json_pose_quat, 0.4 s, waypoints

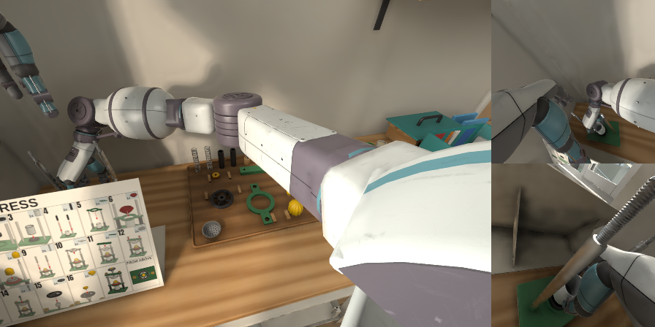R 843 -133 104, -1 0 -100, -17 99 0, 32, tips 22 22 153, 22 92 154, 9 56 79. L 739 -132 455, 0 0 -100, -100 1 0, 119, tips 22 14 152, 30 -130 154, 6 -130 154. Base. Head -52 42. Camera 181 -66 638, 46 -59 -66, -79 -62 0
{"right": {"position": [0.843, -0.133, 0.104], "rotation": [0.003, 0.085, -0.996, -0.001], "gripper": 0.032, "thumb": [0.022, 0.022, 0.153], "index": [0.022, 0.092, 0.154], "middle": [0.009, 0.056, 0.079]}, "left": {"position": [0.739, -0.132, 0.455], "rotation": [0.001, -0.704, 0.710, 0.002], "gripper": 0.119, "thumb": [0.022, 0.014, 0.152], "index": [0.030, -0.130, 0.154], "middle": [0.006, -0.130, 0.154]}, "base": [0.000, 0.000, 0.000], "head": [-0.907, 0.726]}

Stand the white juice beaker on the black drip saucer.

{"right": {"position": [0.844, -0.133, 0.085], "rotation": [0.000, 0.085, -0.996, 0.003], "gripper": 0.017, "thumb": [0.023, 0.037, 0.151], "index": [0.024, 0.078, 0.152], "middle": [0.009, 0.055, 0.080]}, "left": {"position": [0.738, -0.132, 0.455], "rotation": [0.000, -0.707, 0.707, 0.000]}}
